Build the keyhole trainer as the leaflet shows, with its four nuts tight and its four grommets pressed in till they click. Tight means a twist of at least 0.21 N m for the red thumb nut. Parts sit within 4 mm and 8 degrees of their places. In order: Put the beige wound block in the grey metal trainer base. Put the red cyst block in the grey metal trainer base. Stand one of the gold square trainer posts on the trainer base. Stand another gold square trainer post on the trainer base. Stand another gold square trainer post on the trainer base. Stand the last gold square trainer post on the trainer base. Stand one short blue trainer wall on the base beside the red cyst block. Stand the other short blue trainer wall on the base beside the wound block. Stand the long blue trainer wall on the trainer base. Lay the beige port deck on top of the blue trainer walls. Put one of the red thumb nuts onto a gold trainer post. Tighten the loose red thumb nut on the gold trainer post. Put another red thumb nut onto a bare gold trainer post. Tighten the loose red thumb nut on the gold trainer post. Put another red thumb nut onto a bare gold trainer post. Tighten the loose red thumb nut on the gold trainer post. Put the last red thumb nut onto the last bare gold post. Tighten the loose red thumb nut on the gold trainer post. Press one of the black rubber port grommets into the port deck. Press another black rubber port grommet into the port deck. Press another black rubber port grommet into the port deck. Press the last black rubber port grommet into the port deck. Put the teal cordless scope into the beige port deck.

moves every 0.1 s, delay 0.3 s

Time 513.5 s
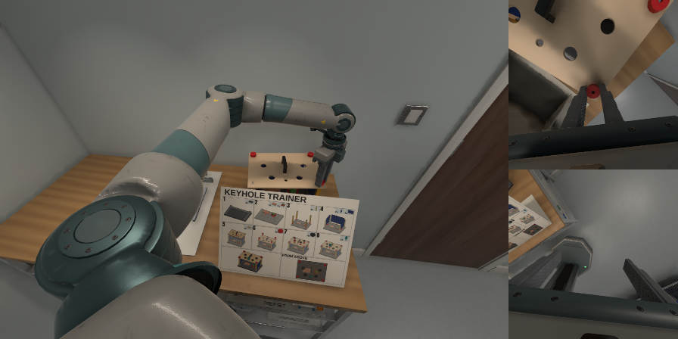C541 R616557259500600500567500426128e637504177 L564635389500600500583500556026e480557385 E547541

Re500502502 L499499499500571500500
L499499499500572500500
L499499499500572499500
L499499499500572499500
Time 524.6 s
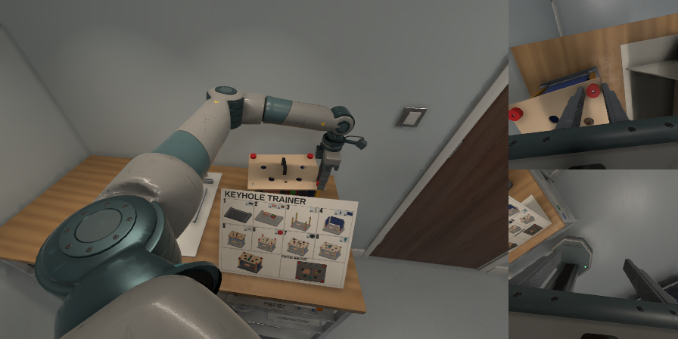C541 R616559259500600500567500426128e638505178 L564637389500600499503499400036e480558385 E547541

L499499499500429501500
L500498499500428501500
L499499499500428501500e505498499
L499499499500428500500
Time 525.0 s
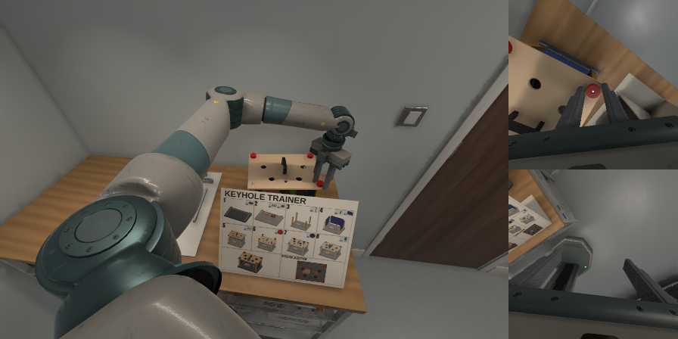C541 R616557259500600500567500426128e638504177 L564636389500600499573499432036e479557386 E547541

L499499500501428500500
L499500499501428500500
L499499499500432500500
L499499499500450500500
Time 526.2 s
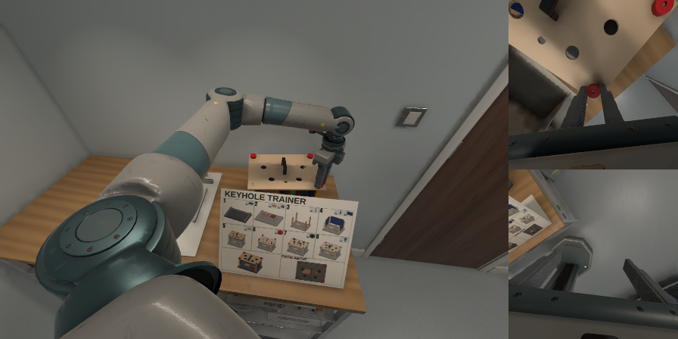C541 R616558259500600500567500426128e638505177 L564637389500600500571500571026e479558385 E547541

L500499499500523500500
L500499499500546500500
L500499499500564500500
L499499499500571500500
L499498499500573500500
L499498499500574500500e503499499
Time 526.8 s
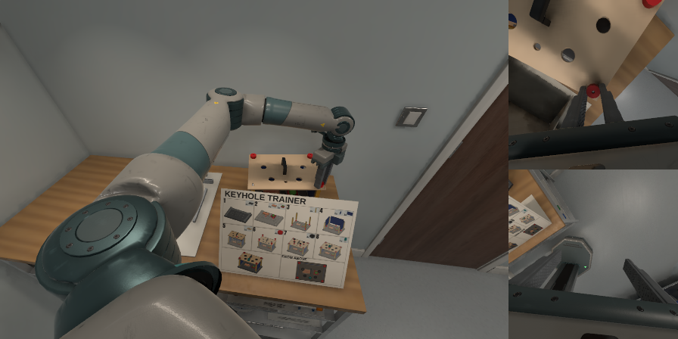C541 R616558259500600500567500426128e638505177 L564637389500600500588500548026e480558385 E547541

Re501501502 L499498499500574500500
L499498499500574500500e503496500
Re500504502 L499498499500575500500
L499498499500575500500e504497499
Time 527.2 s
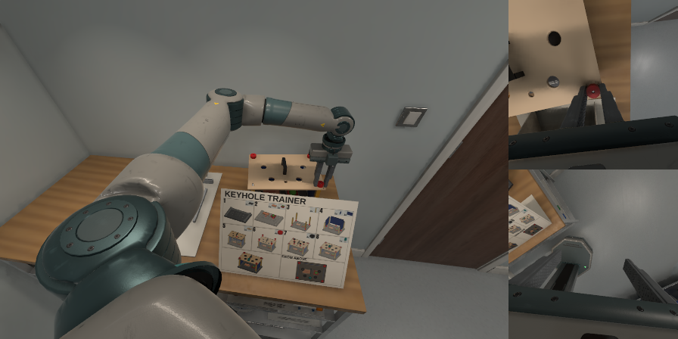C541 R616559259500600500567500426128e638505177 L564638389500600500595500470026e479559385 E547541

Re501497502 L499498499500575500500
L499498499500574500500e504502499
L499498499500574500500
L499498499500575500500
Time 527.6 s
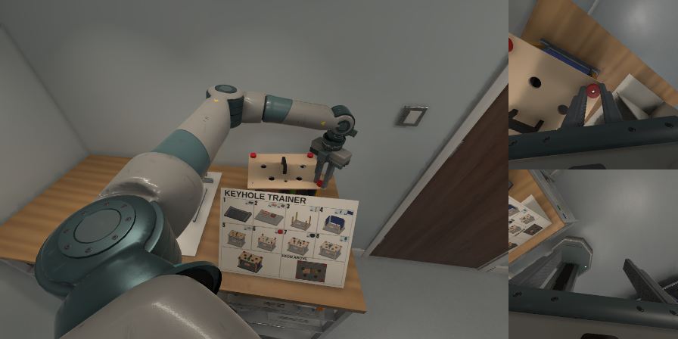C541 R616559259500600500567500426128e638505177 L564638389500600500543500410026e480558385 E547541

L499498499500575500500
L499498499500575499500
L499498499500575499500
L499498499500575500500
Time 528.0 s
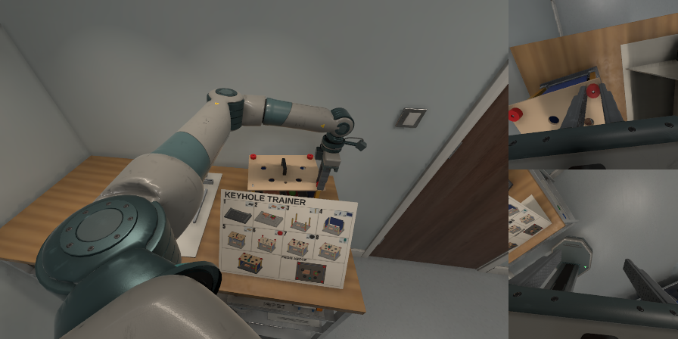C541 R616559259500600500567500426128e638505177 L564638389500600500463499407026e480559385 E547541

L499498499500575500500e504497500
L500498499500574500500
L500498499500575500500
L500498499500576500500
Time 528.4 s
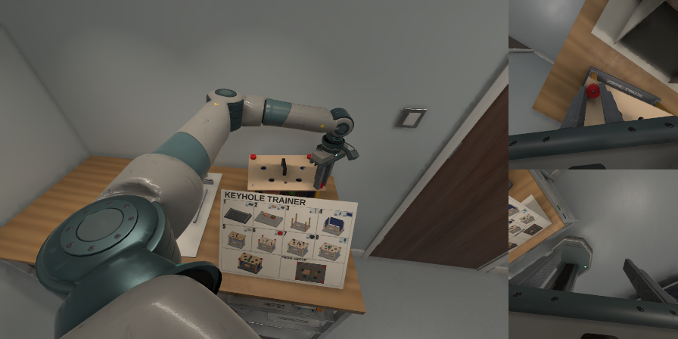C541 R616559259500600500567500426128e638505177 L564638389500600500407500464025e480559385 E547541

L499498499500576499500
L499498499500573499500e503499499
L499498499501554499500
L499499499501532500500
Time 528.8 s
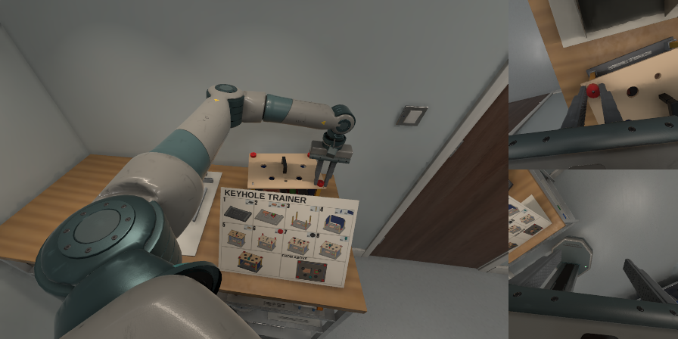C541 R616557259500600500567500426128e637504177 L564636389500600499409500542027e480556385 E547541

L499499499
hold
hold
hold
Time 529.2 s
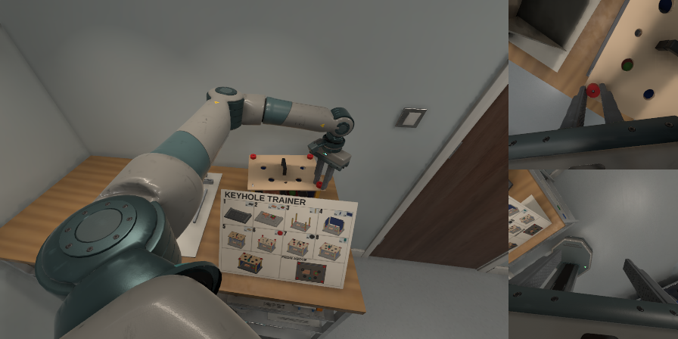C541 R616559259500600500567500426128e638505177 L564638389500600500446500584026e480558385 E547541

L500499499500500500511
hold
hold
hold
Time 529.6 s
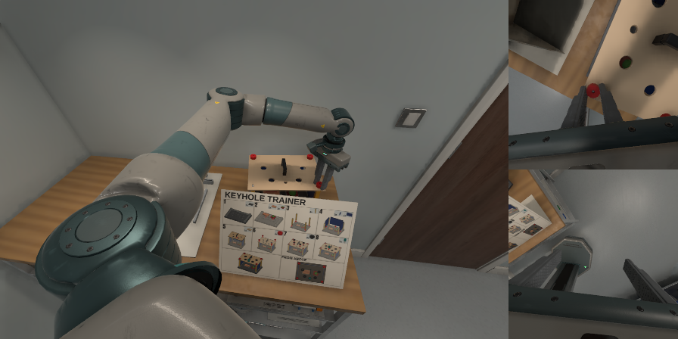C541 R616559259500600500567500426128e638505177 L564638389500600500448500585025e480558385 E547541

hold
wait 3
L498499500
hold
hold
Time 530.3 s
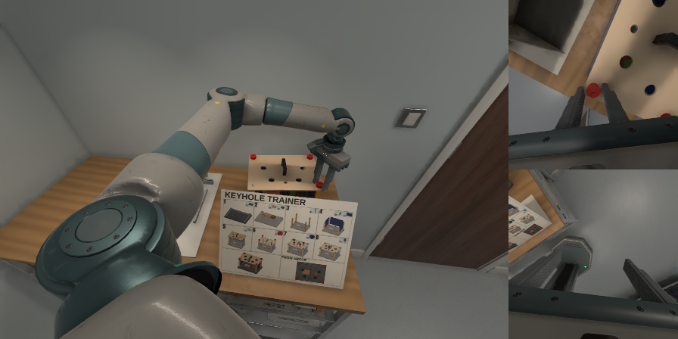C541 R616559259500600500567500426128e638505177 L565638389500600500448500585036e480558385 E547541

hold
hold
L499499499500500500464
hold
hold
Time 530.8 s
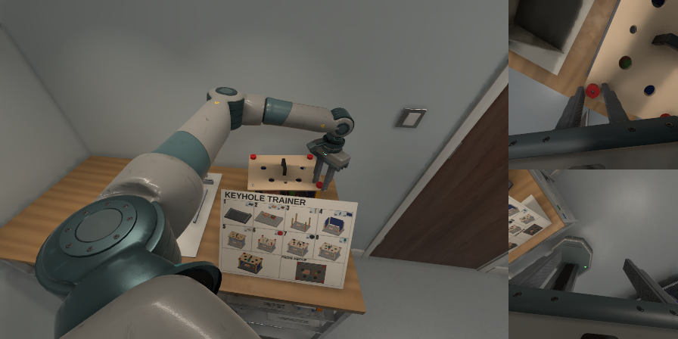C541 R616559259500600500567500426128e638505177 L564638389500600500448500585036e480558385 E547541

hold
L499499499500504500500
L499499499500512500500
L499499499500515500500
L499499499500512500500
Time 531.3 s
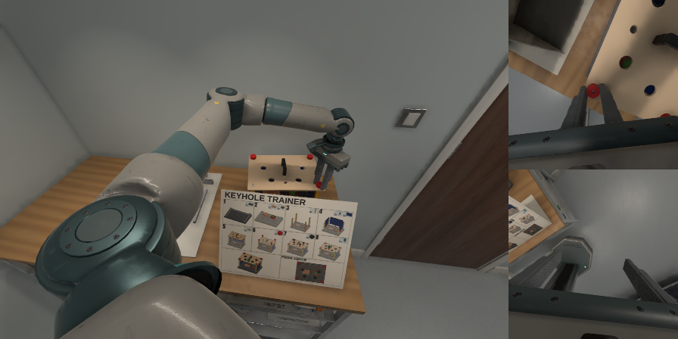C541 R616559259500600500567500426128e638505177 L564638389500600500449500586025e480558386 E547541

hold
L499499500500505500500
hold
hold
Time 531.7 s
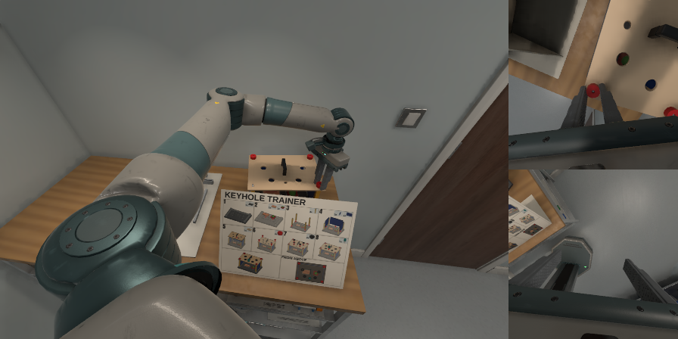C541 R616559259500600500567500426128e638505177 L564638389500600500458500591025e480558385 E547541

hold
L498499500500503500511
hold
L499498499
hold
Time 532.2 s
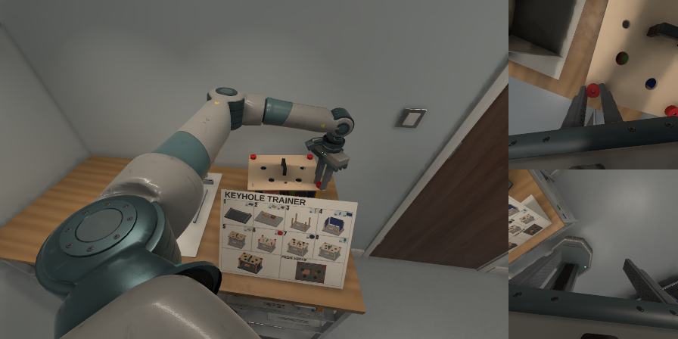C541 R616559259500600500567500426128e638505177 L564638389500600500459500591026e480558386 E547541

hold
hold
L499499499
hold
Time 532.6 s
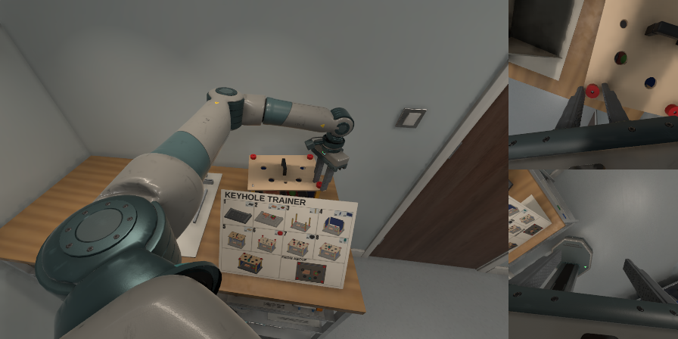C541 R616559259500600500567500426128e638505177 L564638389500600500461500592036e480558385 E547541

hold
L498489500
L496478500500499500500
L487466505500495499500
L474462510500490500500
L457467517500480500500
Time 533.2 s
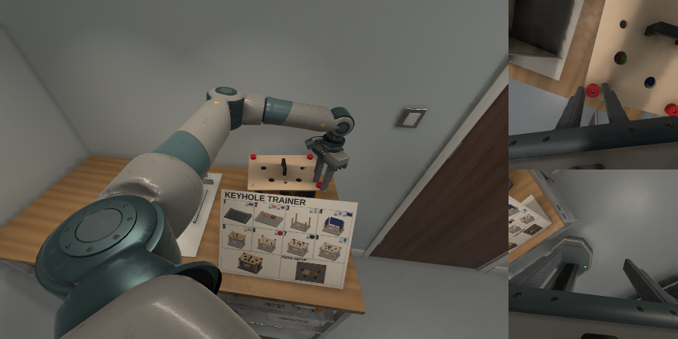C541 R616559259500600500567500426128e638505177 L564636389500600500461500592036e479557385 E547541

L443475522500470500500
L434486524500461500500
L430494525500454500504e438496498
L428500524500451500500
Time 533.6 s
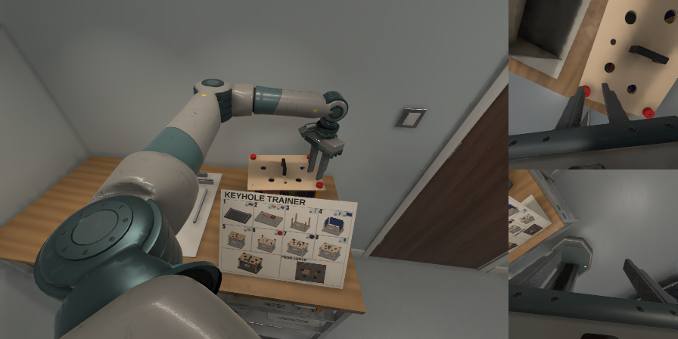C541 R615559259500600500567500426128e638505177 L553625394500600500445500584036e468552387 E547541

L428505523499449501500
L427508521499448501500
L427510520499448501500
L427512519500448501500
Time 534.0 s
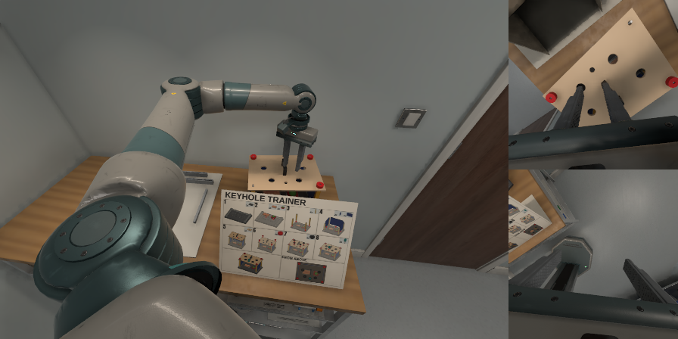C541 R616559259500600500567500426128e638505177 L531625402501600500411501545040e447552386 E547541

L428513518500448500500
L428514518500448500500
L428514517500448500500
L428515516500448501500
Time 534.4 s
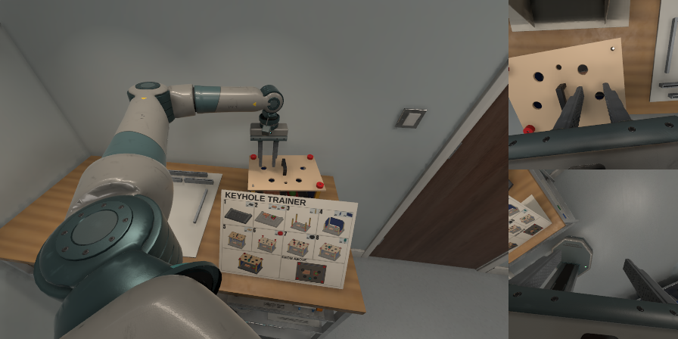C541 R616559259500600500567500426128e638505177 L508629409500600500401500489040e428554381 E547541

L428516515500448501500
L428517515500448501500
L427517514500449501500
L427518513501449500500
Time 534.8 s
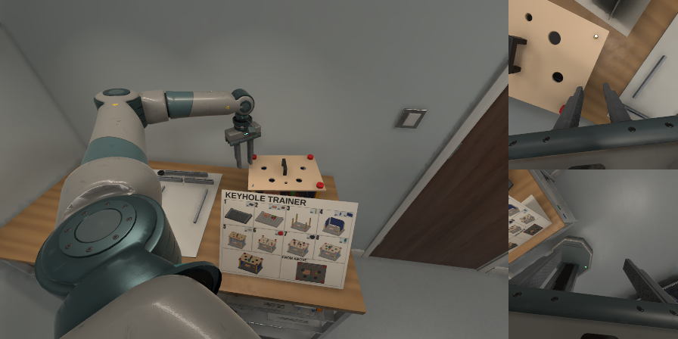C541 R616559259500600500567500426128e639505177 L485634415500600499423500436040e411555374 E547541

L427518512501448500500
L428518511501448500500
L428518510500448501500
L428519510500448501500e477500480
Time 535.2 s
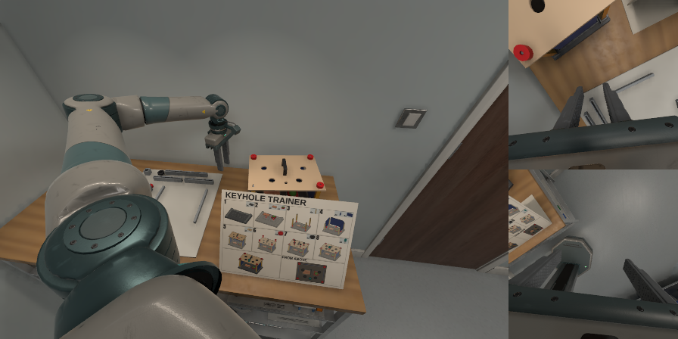C541 R616559259500600500567500426128e639505177 L462640420500600500470500404040e399555365 E547541

Re501503502 L428519509500448501500e479502480
L427520508501449500500
L427519507501449500500
L427520506501449500500
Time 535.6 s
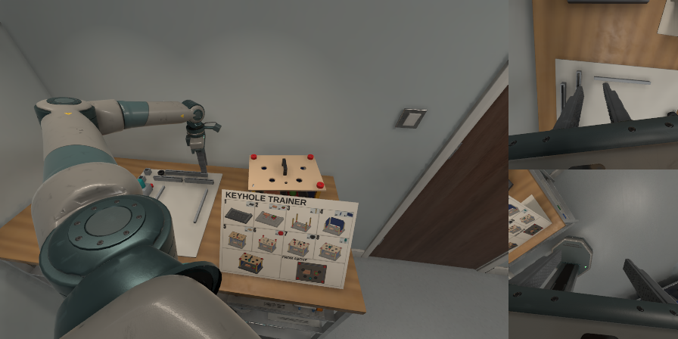C541 R616559259500600500567500426128e639505178 L439646424500600499528499404040e390554358 E547541

L427520505500448501500
L428520505500449501500
L428520504500451501500
L427520503501458501500
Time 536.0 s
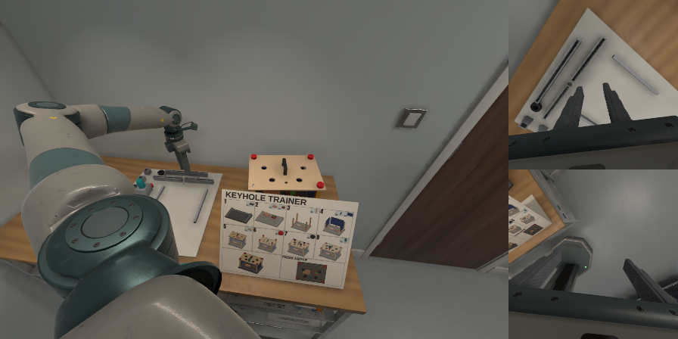C541 R616559259500600500567500426128e639506178 L417653426501600499575499434040e385554353 E547541

L427520502501467501500e502505500
L429520501501478501500e505507504
L433519500501488501500
L443515499501494501500
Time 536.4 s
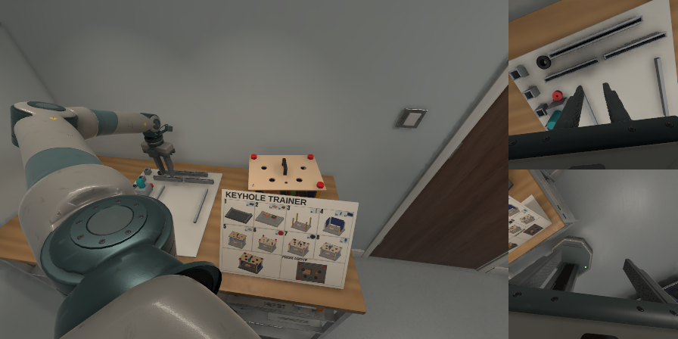C541 R616559259500600500567500426128e639506178 L393660428501600499598499478040e385554352 E547541

L455511499
L472506499
hold
hold
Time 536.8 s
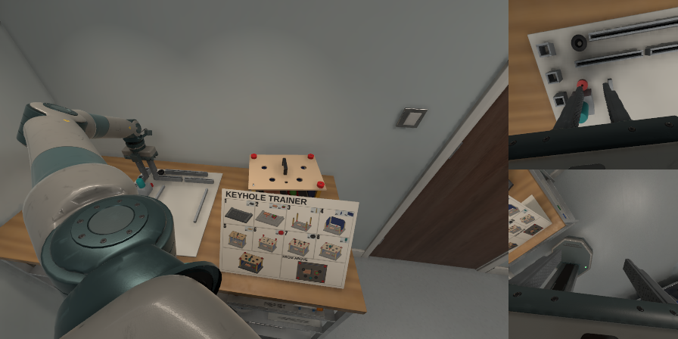C541 R616558259500600500567500426128e639506178 L375666428501600499599499489040e387557355 E547541

hold
hold
hold
hold
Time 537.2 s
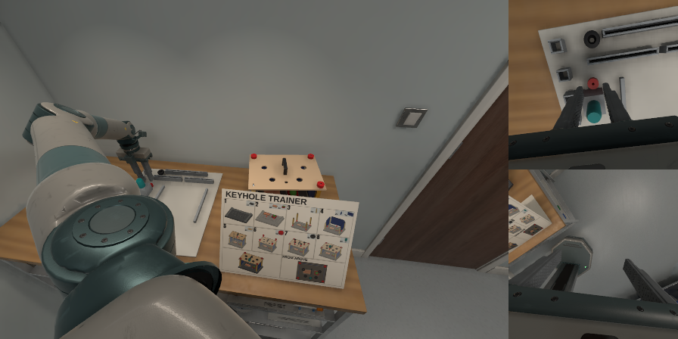C541 R616559259500600500567500426128e639506178 L371667428500600500599500489040e388557356 E547541

hold
L501498498
hold
L501498498
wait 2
Re498504502 L501502499e499507499
L500507499
L500515499
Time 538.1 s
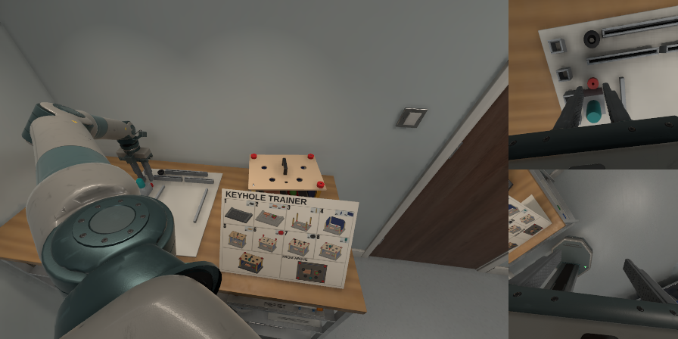C541 R616559259500600500567500426128e639506178 L371667428500600500599500489040e388557356 E547541

L500520499
L501522499
L500519499
L500516499
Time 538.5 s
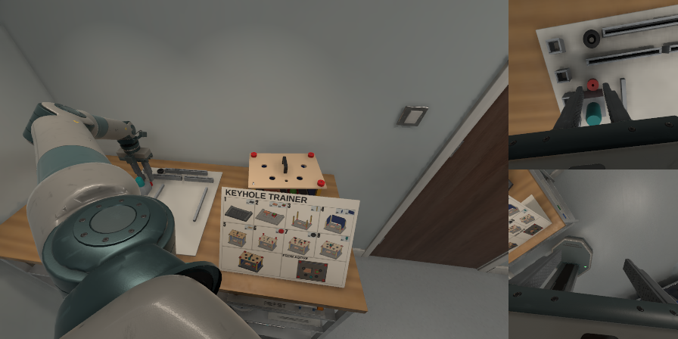C541 R616556259500600500567500426128e639504178 L371669428500600500599500489040e390558357 E547541

L499512499
L500509499
hold
L501502498
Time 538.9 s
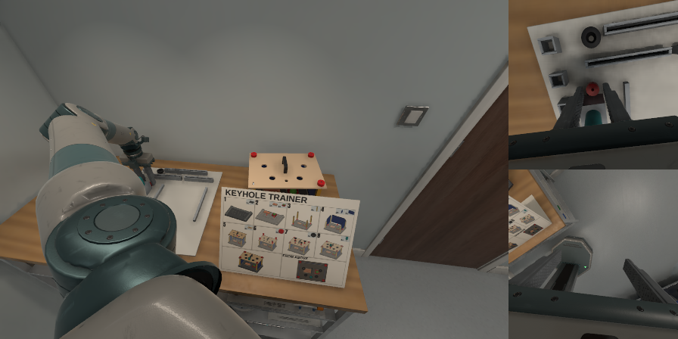C541 R616556259500600500567500426128e639504178 L371675428500600500599500489040e394560361 E547541

L500500498
hold
hold
L500498499500500500460
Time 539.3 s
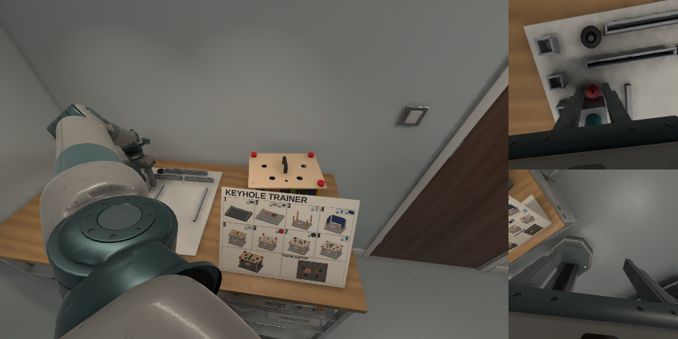C541 R616556259500600500567500426128e639504178 L371677428500600500599500489040e395561362 E547541

hold
hold
hold
hold
hold
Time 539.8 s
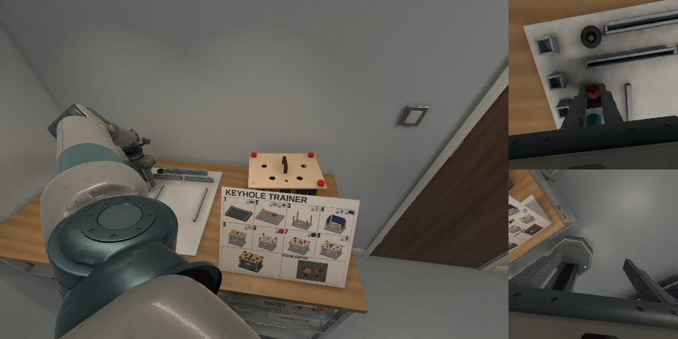C541 R616556259500600500567500426128e639504178 L371677428500600500599500489025e395561362 E547541

L500489498
L500479498
L500468498
L502461498
L513459498500499499500
L526460498500497500500
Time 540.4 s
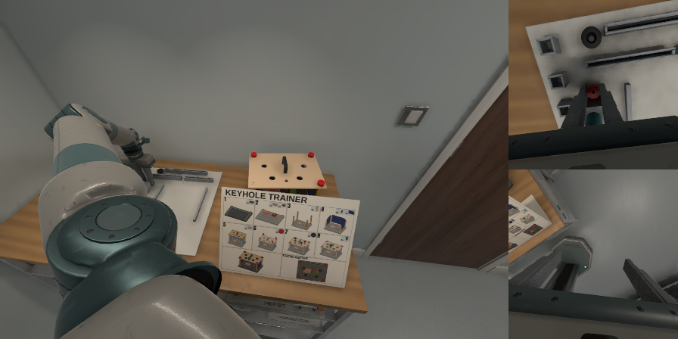C541 R616556259500600500567500426128e638504177 L371673428500600500599500489025e391559359 E547541

L543462498500493500500
L555464498500488500500
L564466496500484500500
L568469494500481500500
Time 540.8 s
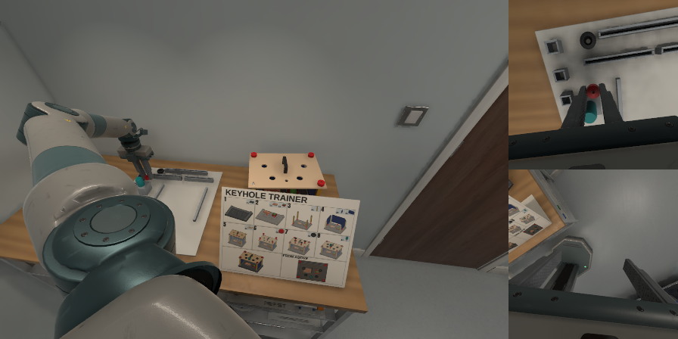C541 R616556259500600500567500426128e639504178 L376661428500600500600500491025e384554352 E547541

L569471491500480500500
L570473489500480499500
L570474487500480499500
L570475485500480499500
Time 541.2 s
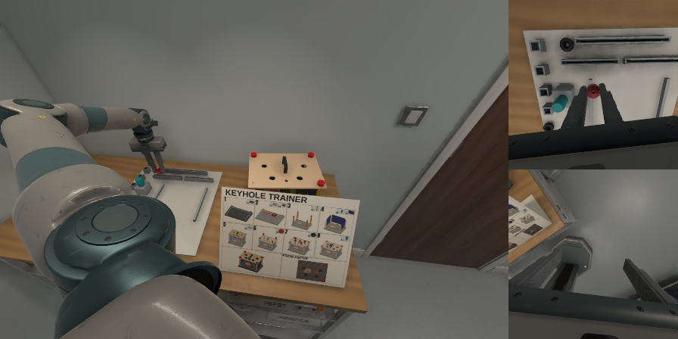C541 R616556259500600500567500426128e639504178 L396651427499600500600501508025e382551349 E547541

L570476483500479500500
L570476482500479500500
L570477480500479499500
L570477479500480499500
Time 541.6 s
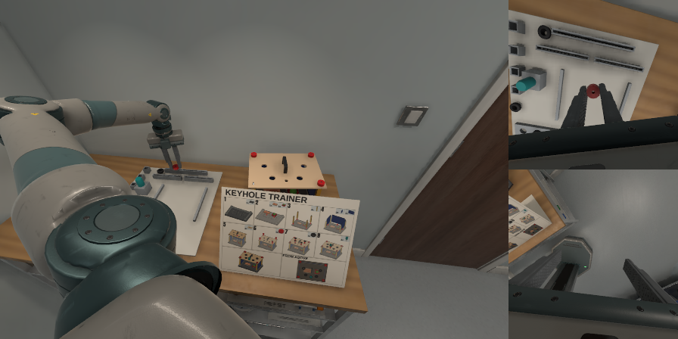C541 R616556259500600500567500426128e638504178 L418643423500600500595500530025e383550350 E547541

L569477477500480499500
L569478476499480500500
L568478474499480500500
L568478472499479500500
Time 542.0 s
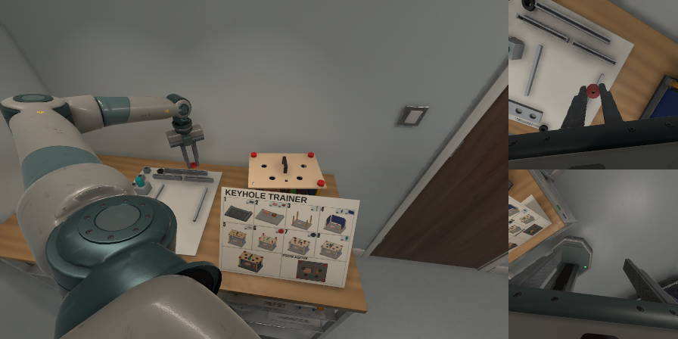C541 R616556259500600500567500426128e638504178 L441636417500600501586500551025e387551355 E547541

L567478470500479500500
L566478469500480499500
L565479467500481499500
L564479466499482499500
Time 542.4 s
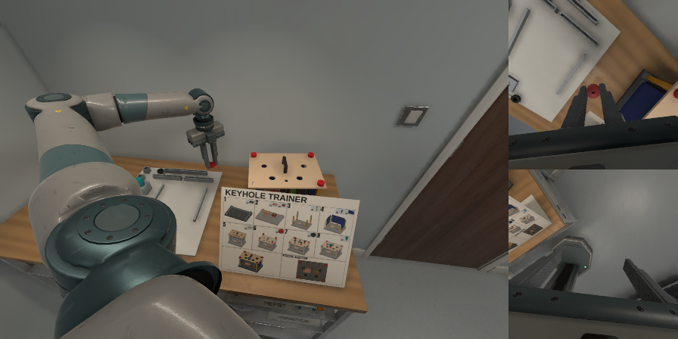C541 R616556259500600500567500426128e638504178 L462630410500600500572500569025e394553362 E547541

L562480465499486500500e541506528
L558481465499491500500e542503527
L548484469500495500500
L536487474
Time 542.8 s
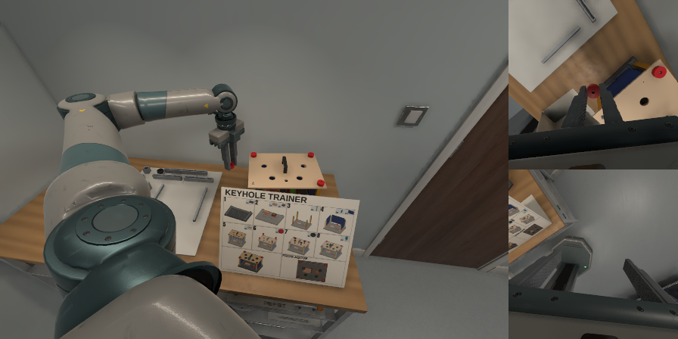C541 R616556259500600500567500426128e638504178 L483623400500600500557500582025e405556370 E547541

L522491483
hold
hold
hold
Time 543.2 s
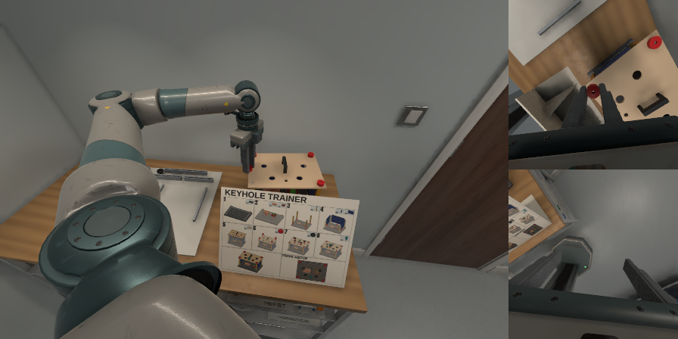C541 R616556259500600500567500426128e638504178 L498618390500600500551500586025e415556376 E547541

L500499498
hold
L500500498
L500505499
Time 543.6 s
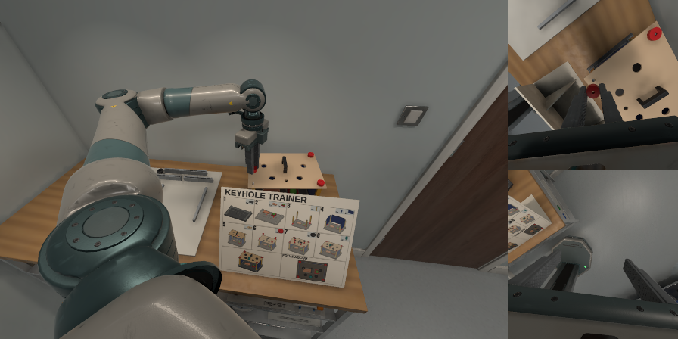C541 R616556259500600500567500426128e638504178 L500618389500600500551500586025e416556376 E547541

L500513500
L499523500
L499529500
L500530499
L500528498
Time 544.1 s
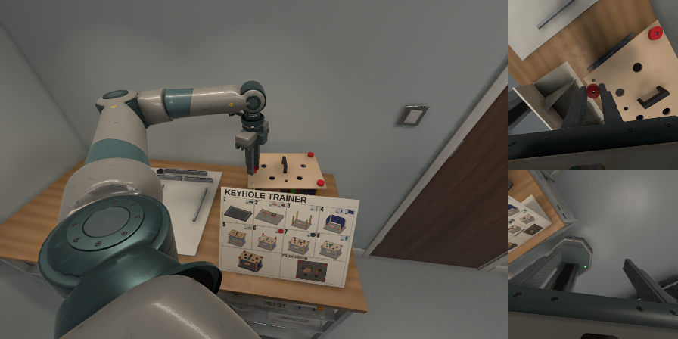C541 R616556259500600500567500426128e638504178 L500620389500600500551500586025e416557376 E547541

L500520498
L500513498
L499508499
L499505499
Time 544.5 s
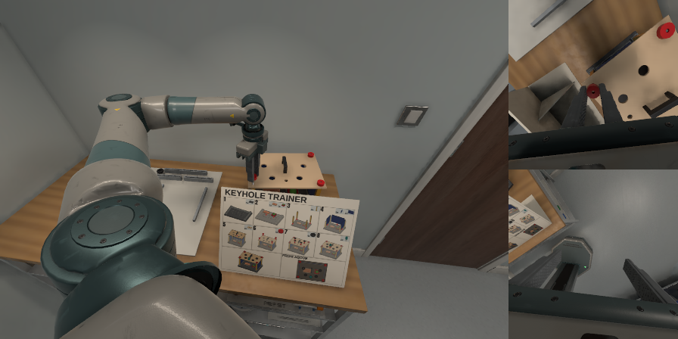C541 R616556259500600500567500426128e638504178 L500630389500600500551500586025e416559376 E547541

L500504499
L500502499
hold
hold
